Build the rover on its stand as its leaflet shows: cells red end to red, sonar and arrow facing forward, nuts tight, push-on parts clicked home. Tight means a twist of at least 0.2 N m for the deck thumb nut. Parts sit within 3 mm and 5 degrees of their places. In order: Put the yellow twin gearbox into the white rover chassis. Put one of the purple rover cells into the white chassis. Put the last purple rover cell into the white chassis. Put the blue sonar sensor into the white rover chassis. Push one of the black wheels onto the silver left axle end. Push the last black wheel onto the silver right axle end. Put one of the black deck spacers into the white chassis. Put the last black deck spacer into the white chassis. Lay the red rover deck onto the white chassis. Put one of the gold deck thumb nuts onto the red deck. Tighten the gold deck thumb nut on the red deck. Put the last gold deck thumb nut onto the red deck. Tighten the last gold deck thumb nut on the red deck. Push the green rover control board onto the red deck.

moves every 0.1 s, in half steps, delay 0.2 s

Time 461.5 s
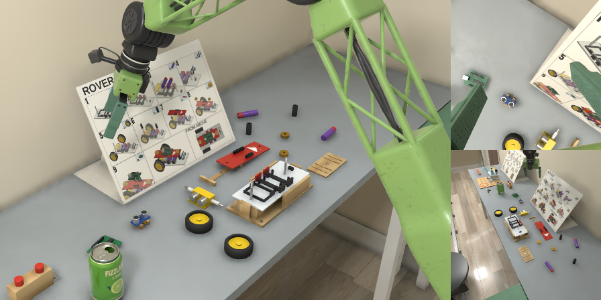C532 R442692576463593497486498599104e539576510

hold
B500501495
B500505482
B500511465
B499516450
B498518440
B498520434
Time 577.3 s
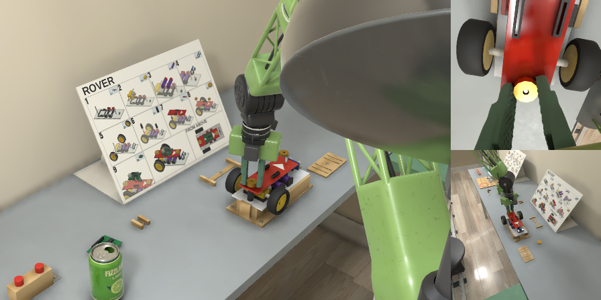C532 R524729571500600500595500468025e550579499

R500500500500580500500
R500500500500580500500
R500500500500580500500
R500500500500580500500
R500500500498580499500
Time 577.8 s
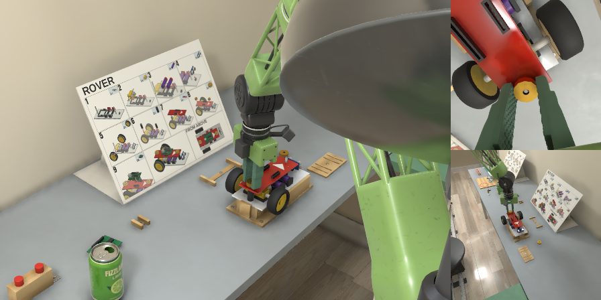C532 R524729571500600500547500412024e550579499

R500500500498580499500
R500500500500580500500
R500500500500580500500
R500500500500580500500
R500500500500580500500
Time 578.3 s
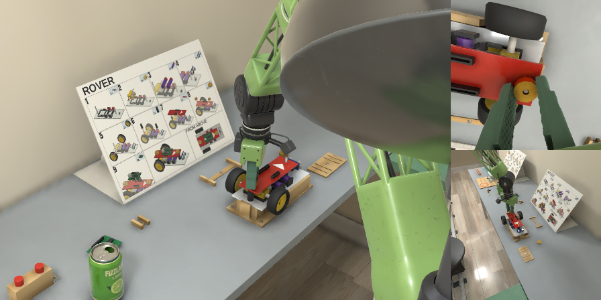C532 R524729571500600500473500404024e550579499

R500500500500580500500
R500500500500582500500
R500500500500582500500
R500500500500582500500
R500500500500582500500
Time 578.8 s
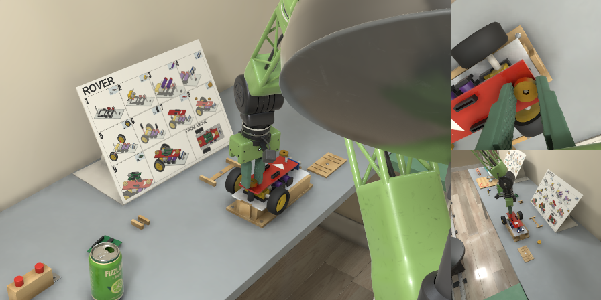C532 R524730571500600500414500449024e550579499

R500500500500582500500
R500500500500580500500
R500500500500580500500
R500500500500580500500
R500500500500580500500
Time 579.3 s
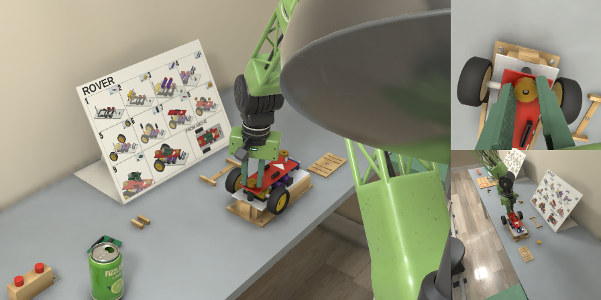C532 R524730571500600500403500524024e550579499

R500500500500580500500
R500502500500580500500
R500502500500580500500
R500502500500580500500
R500502500500580500500
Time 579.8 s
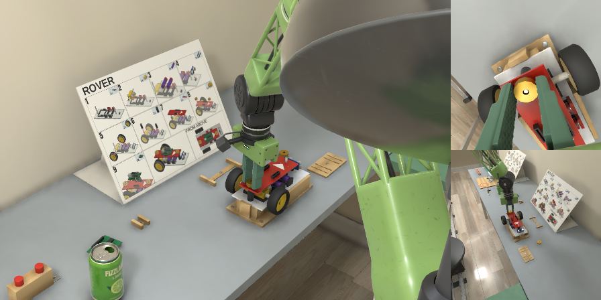C532 R524730571500600500446500584024e550579499

R500502500500580500500
R500502500500578500500
R500502500500578500500
R500502500500580500500
R500502500500580500500
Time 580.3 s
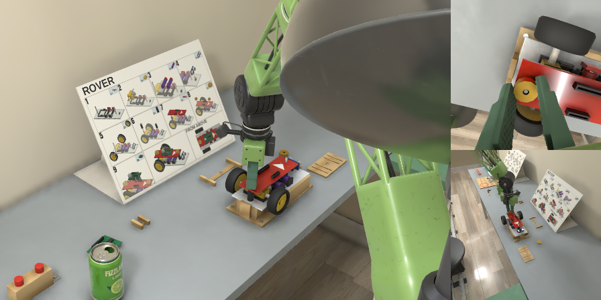C532 R524730571500600500518500598024e550579499

R500502500500580500500
R500502500500580500500
R500502500500570500500
R500502500500540500500
hold
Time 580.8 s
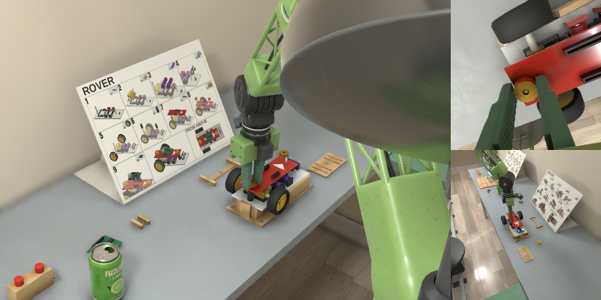C532 R524730571500600500580500559024e550579499

hold
R500502500500466500510
R500502500500432500508
R500500500500420500500
R500498500500418500500
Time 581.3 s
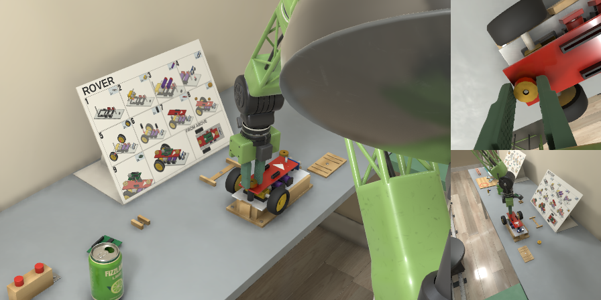C532 R524730571500600500577500564030e550579499

R500500500500420500500
R500502500500420500500
R500500500500420500500
R500498500500420500500
R500500500499420502500
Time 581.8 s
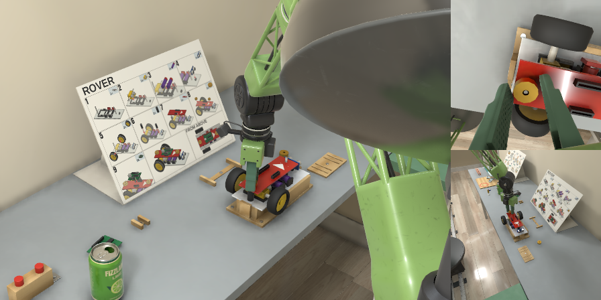C532 R524730571500600500511500599032e550579499

R500500500499420502500
R500500500500422500500
R500500500500422500500
R500500500500420500500
R500500500500420500500
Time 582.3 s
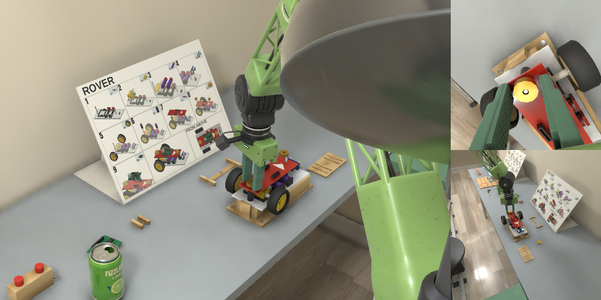C532 R524730571499600500440500580032e550579499

R501500498500420500500
R500500500500420500500
R500500500500420500500
R500500500500420500500
R500500500500420500500
